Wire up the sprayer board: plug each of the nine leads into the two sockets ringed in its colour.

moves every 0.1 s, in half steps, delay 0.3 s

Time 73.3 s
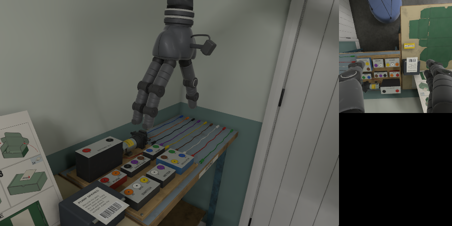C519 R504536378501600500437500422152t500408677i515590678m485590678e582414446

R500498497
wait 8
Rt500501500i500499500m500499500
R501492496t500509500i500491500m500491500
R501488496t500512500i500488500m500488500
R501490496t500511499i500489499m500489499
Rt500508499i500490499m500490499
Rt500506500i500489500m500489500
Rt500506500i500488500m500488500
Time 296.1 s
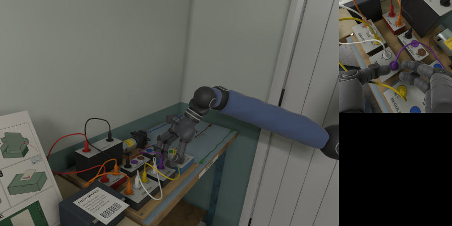C519 R504600428453586482464500593021t500478659i515523661m485520660e649569426

R523438553533484508500e507502495
R519448566541484506500e526510550
R514462568544484502500e537508606
R510474575542488492500e515498606
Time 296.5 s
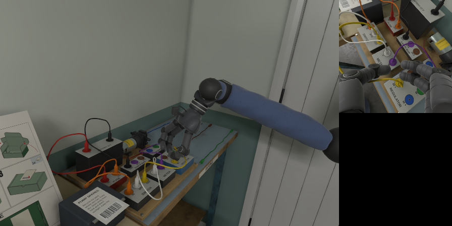C519 R507592432452586485461494592020t500478659i515521660m485520660e647568418

R507484585539494478500e466482556
R501490592534500465500e421470501
R498496589523506455500
R497502576513510450500
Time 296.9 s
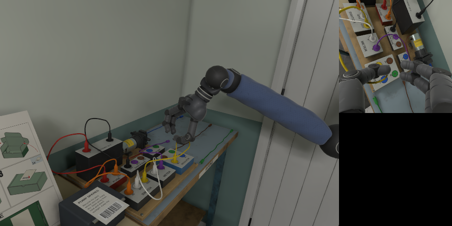C519 R510584448452588506450467580020t500478659i515521660m485521660e652569432

R499504563505510453500
R499504552502508461500e433458531
R500504543499504470500e468474562
R501504536498502477500e490486575
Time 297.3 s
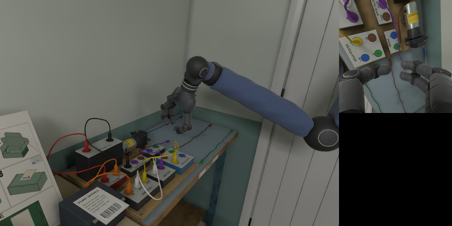C519 R510584468481596523442471576020t500478659i515521660m485521660e632561428

R500506528495500483500e496488568
R499506526494498485500e496486562
R499506526495496487500e498484565
R499510530493494488500e496482568
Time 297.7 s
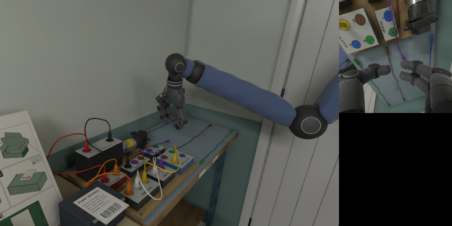C519 R511586478504598522439485578020t500478659i515521660m485521660e624555437

R500524554486482486500e480476547
R499540575476468488500e466472522
R501544564474456499500
R503538540480450514500
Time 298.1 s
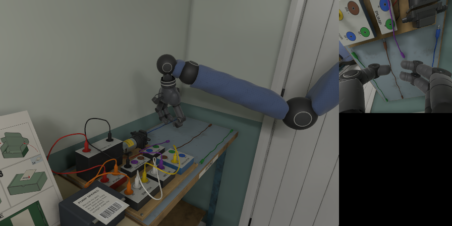C519 R510588485517597517436498577020t500478659i515521660m485521660e623552451

R504532522483448524500
R505526513487452527500
R505522507493468520500
R503516501498484511500
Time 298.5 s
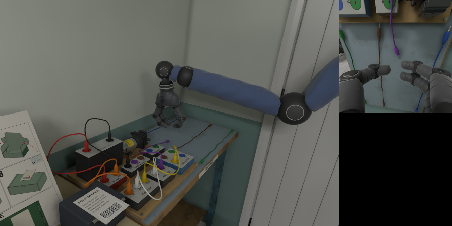C519 R510598499516599505416511553020t500478659i515521660m485521660e620550452

R502506499500494504500
hold
R501498497
hold
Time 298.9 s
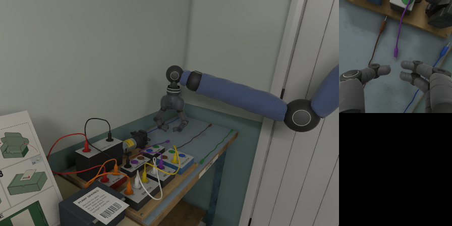C519 R510603501501600500404501529020t500478659i515521660m485521660e624554447

hold
hold
R496504480483502507500
R492514462468506511500
R489526455466506511500
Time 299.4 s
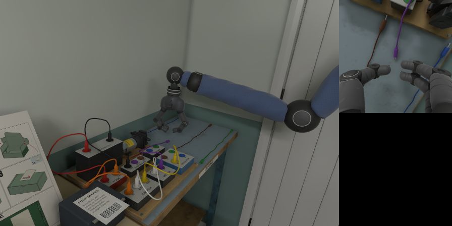C519 R510604501500600500404500528020t500478659i515521660m485521660e625554446

R491532465471506509500
R495530476483504505500
R497520488
R502514495
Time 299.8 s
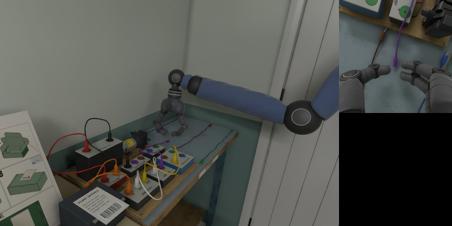C519 R508608495494598481405500531020t500478659i515521660m485521660e619552436

R502508495
R500502496
hold
hold
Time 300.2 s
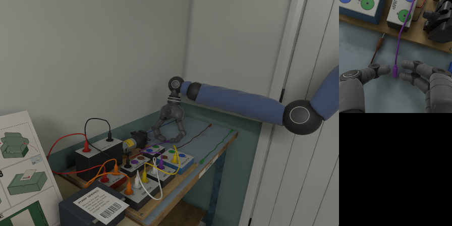C519 R508614492492596473406501533020t500478659i515521660m485521660e617552433

Rt500504500i500495500m500496500
Rt500505500m500495500
Rt500505500i500495500m500495500
Rt500504500i500495500m500495500
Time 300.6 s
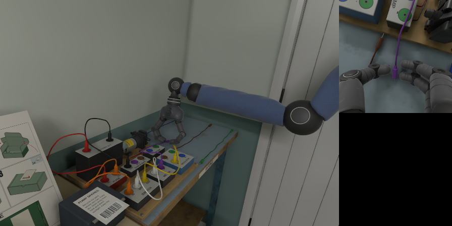C519 R507615491491596474406501533020t500478659i515521660m485520660e617552433

Rt500503500i500495500m500495500
Rt500503500i500495500m500495500
Rt500499500i500494500m500500499
Ri500494499m500501499
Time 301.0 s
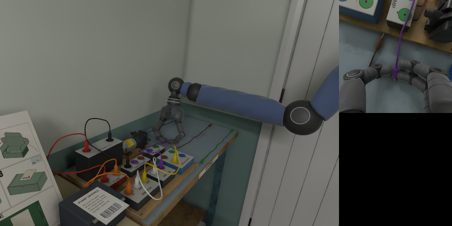C519 R507615492491596474406501533008t500484659i515514660m485514660e617552433

Rt500499499i500493499
Rt500503498i500498498m500498499
Rt500506497i500497497m500496499
Rt500509496i500496496m500494498
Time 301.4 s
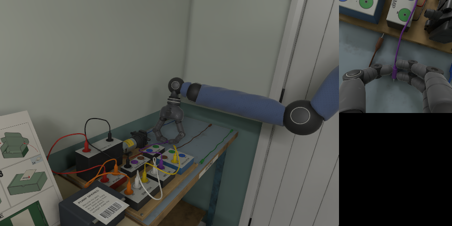C519 R507615492491596474406501533007t500482660i515509661m485514660e617552433

Ri500494497m500494498
Rt500508496i500494497m500494497
hold
Rm500494497
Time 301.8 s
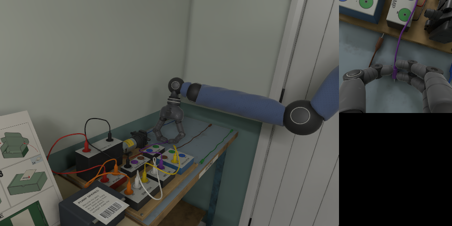C519 R507615492491596474406501533004t500484659i515509660m485513660e617552433

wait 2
R502490499
R504480500
R504470500503502501500
R503460497506506500500
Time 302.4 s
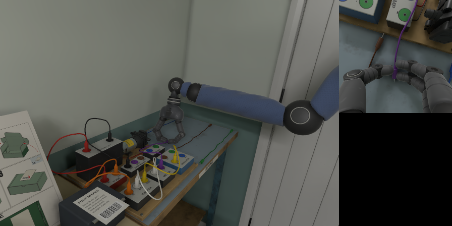C519 R507615492491596474406501533004t500484659i515509660m485513660e617552433

R505436492510512498500
R507410484514518499500
R508398477516522498500
R506394472517524500500
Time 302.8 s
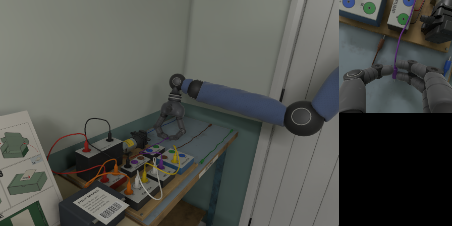C519 R508609492491597476406500535004t500484659i515509660m485513660e618552432

R504394466518526502500e513508501
R503398463516526502500
R498400456515524505500
R496402452513524506500
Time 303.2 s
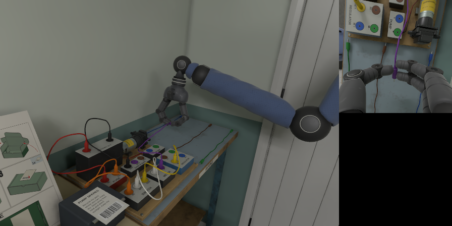C519 R509588488488599490413495549004t500484659i515509660m485513660e622556429

R492406447512524508500
R488410442509522512500
R484416437508520514500
R481420434505520517500
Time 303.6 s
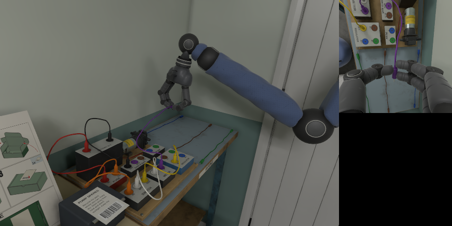C519 R508566480484599505425485564004t500484659i515509660m485513660e625557430

R475428430503520518500
R470434428502518521500e483490507
R463442427498518522500e484490502
R457450422494516524500
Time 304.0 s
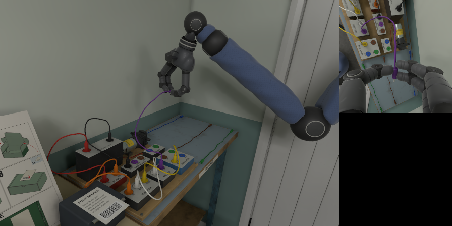C519 R504548467475596515439472574004t500484659i515509660m485513660e626557435

R450460421495514526500
R445474420493512526500
R438492423489510528500
R433510427488508528500
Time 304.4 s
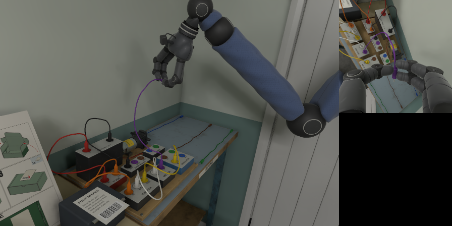C519 R496535451462591519455464582004t500484659i515509660m485513660e622555437

R434534436487506527500
R436554446487504527500
R446576461484500525500
R456590476484498525500
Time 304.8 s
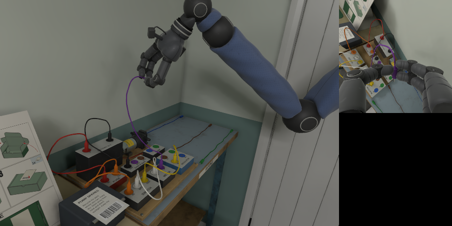C519 R481533434447583518470462588004t500484659i515509660m485513660e621553442

R471600492483498524500e561538485
R484606504483496522500e566542472
R497608514480492521500e573544456
R508608520479492519500e572540455
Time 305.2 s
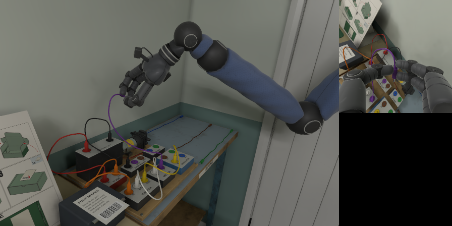C519 R468549425433574511478467592004t500484659i515509660m485513660e627556444

R518600525481490516500e564532460
R525590527482488514500e553524471
R527578526481488512500e538516483
R525566520480486510500e523510493
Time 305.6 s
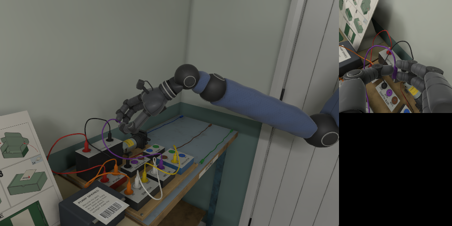C519 R466572427424564498479478595004t500484659i515509660m485513660e641565436

R520552512480486508500e508504503
R517540506481486505500e497498510
R511526502484488504500
R506514500491492504500
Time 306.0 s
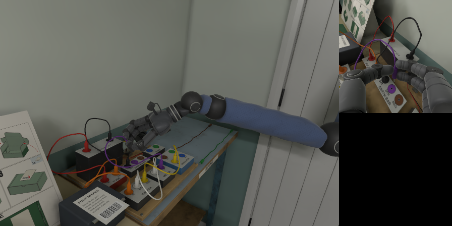C519 R471589432419556482471490595004t500484659i515509660m485513660e650569432

R503504497496496501500
hold
hold
hold
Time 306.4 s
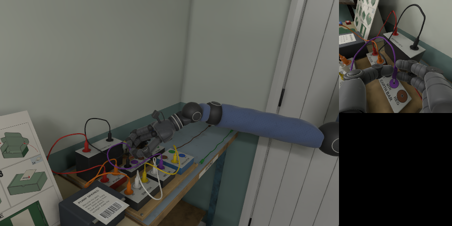C519 R473596433419550469464500593004t500484659i515509660m485513660e651569433

R500508500
R499516503t500506497m500495498
R498516501i500495497
R499510498
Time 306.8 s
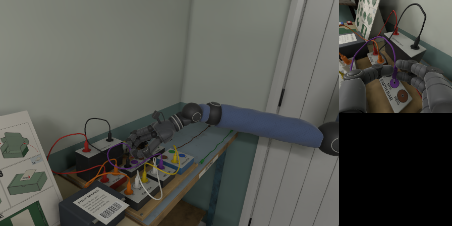C519 R474596433419550468463500593004t500484659i515509660m485513660e650569433

R499504496
R501502497
R506498500
R513496501
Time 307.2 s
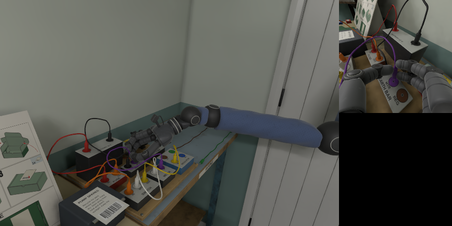C519 R473600433420550468463500593004t500484659i515509660m485513660e650568434

R517496504i500495498
R515498505
R514500503t500505497
R514504503
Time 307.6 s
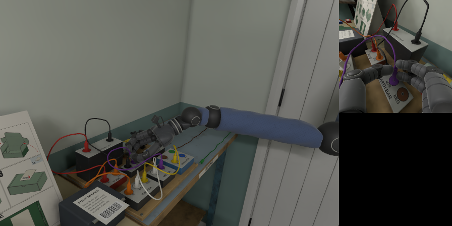C519 R473600433419550468463500593004t500484659i515509660m485513660e651569434

R514506503
R514506503501500497500
R509502501506500487500
R504498499511500474500
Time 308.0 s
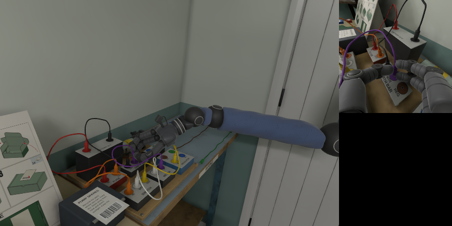C519 R477600434419550468463500593003t500484659i515508660m485512660e653570434

R499496498513500467500
R500496500513500467500
R502496499513500467500
R502496499513500467500
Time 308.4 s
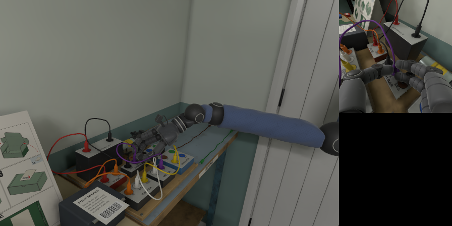C519 R479601435425559470463500593001t500484659i515508660m485508658e652569435

R499496498513500467500
R499496498514500469500
R499504498509500479500
R501512497
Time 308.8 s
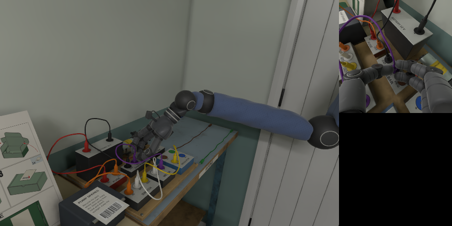C519 R479601435441577477464500593001t500484659i515508659m485508658e640564437

R504518499
R504522499
R502524499
R504528499
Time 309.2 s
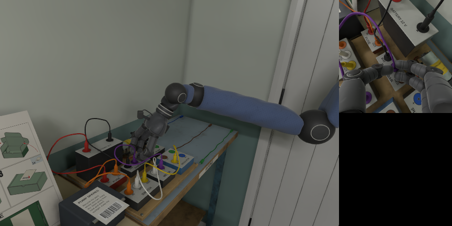C519 R479602435453586482464500593001t500484659i515508659m485508658e631560435

R504528499
hold
hold
hold
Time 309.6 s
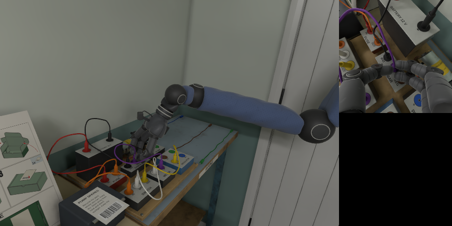C519 R478603435453586482464500593002t500483658i515508657m485508658e631560436

R507516497i500498503m500501501
R507508497t500502499i500504503m500505501e499500509
R507504497t500497500i500511504m500511502
R506502498t500495501i500513504m500511502
Rt500494501i500514505m500508501
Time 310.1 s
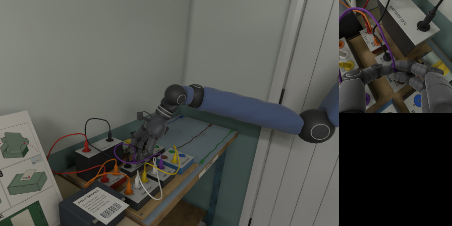C519 R478603435453586482464500593002t500483659i515507656m485508658e631560436

R505498496t500497500i500514505
R510482498i500504501
R515474500i500499500
R513472501
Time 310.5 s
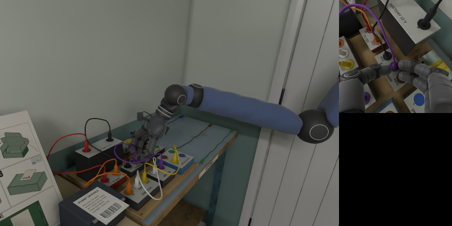C519 R479604436454587482464500593017t500479659i515518659m485519660e631560437

R512472504500502500500
R520458512500518500500
R530446516502534499500
R533450517502548499500
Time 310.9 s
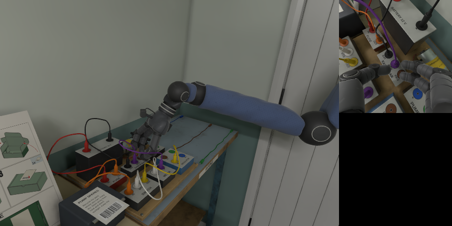C519 R481600436453587482464500593020t500478659i515521661m485521660e632561434

R529464519500556500500
R530476521497560499500
R529480525496560500500
R533486530491560499500
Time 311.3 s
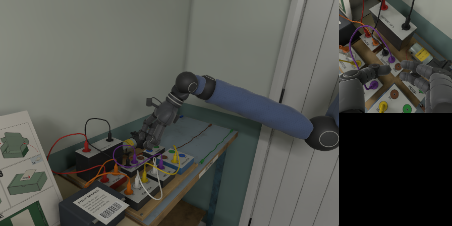C519 R486590440451587493486500599020t500478659i515521660m485521660e638564431

R536490537489558498500
R538496543484556493500
R540502549479554491500
R544512552475552486500
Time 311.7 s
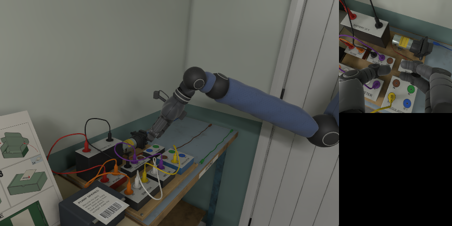C519 R493586447453588512532504595020t500478659i515521660m485521660e646566444

R544522553474550482500
R539528549475550480500
R533530547479552478500e467488487
R527532541482554481500
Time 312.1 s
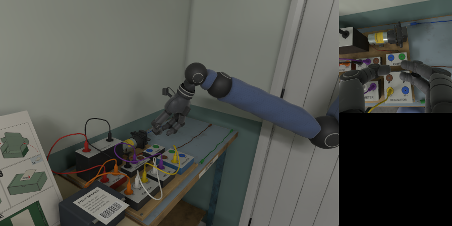C519 R502587458466593515568514572020t500478659i515521660m485521660e647567440

R522530534485554482500
R520528524488556485500e482486537
R516526519491556488500e487486548
R510524515494558490500e484484547
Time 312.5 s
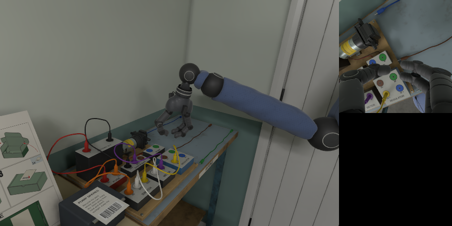C519 R510594469484598507592513537020t500478659i515521660m485521660e642565435

R508520510495558491500e478482543
R507518506495558493500e477482541
R506516504496560495500e476482533
R503514501497558497500e474480527
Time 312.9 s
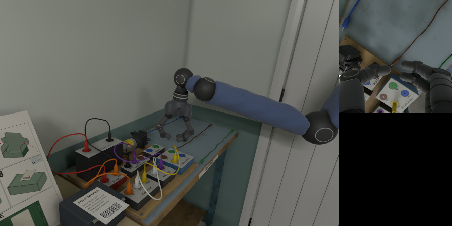C519 R513601474495600503600505493020t500478659i515521660m485521660e639563444

R503514503499552498500e473478525
R503512501500536500500e480486514
R502506499500516500500
R503502497
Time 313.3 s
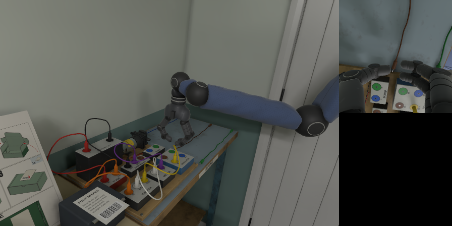C519 R514606475500600500587500450020t500478659i515521660m485521660e636559451

hold
R502496499500500500500
hold
R501500497
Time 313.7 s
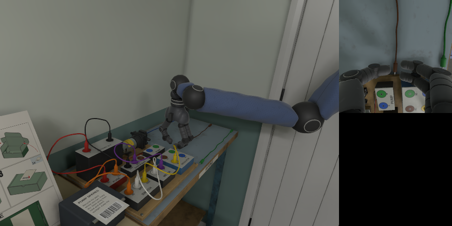C519 R514608475500600500577500436020t500478659i515521660m485521660e634558454

R501512497
R503524497500502500500
R503528497e488498479
R500524496e485496482
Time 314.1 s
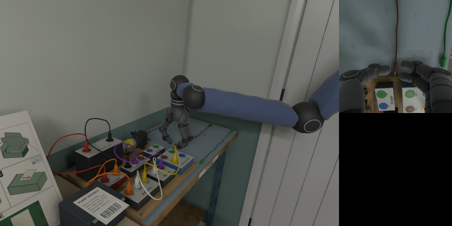C519 R514609475500600500577500436020t500478659i515521660m485521660e634558453

R501516497e487496484
R502512499e492498484
R502504499
hold
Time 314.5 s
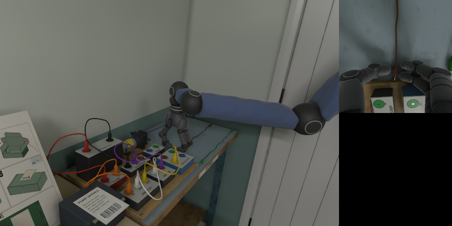C519 R514615475500600500576500435020t500478659i515521660m485521660e632558450

hold
Rt500505500i500495500m500495500
hold
hold
Rt500503500i500496500m500496500
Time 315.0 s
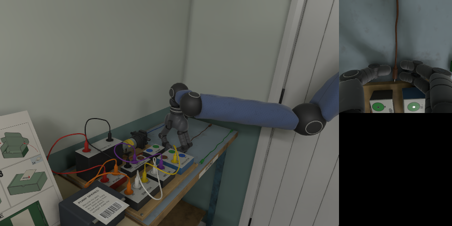C519 R514616475500600500576500435020t500478658i515520660m485520660e632558449

Rt500503501i500496501m500496501
Ri500496501m500496501
Rt500498500i500496500m500501500
Ri500495500m500501500
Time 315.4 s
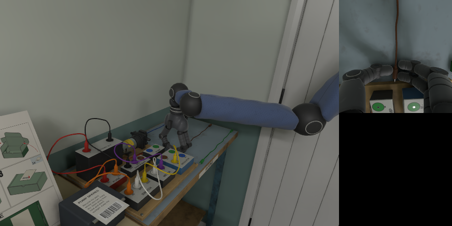C519 R514616475500600500576500435010t500483658i515515660m485515660e632558449

R502502499i500495500
Ri500495500
Ri500495500
Rt500501500i500501500
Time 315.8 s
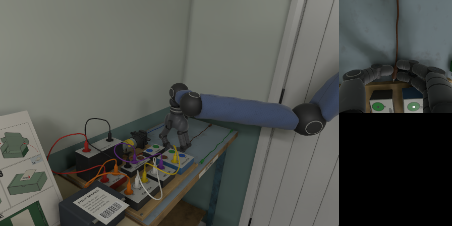C519 R514616475500600500576500435007t500483658i515511660m485514660e632558449

Rt500504499i500499499m500498499
Rt500507497i500497498m500496498
Rt500508497i500495498m500494498
hold
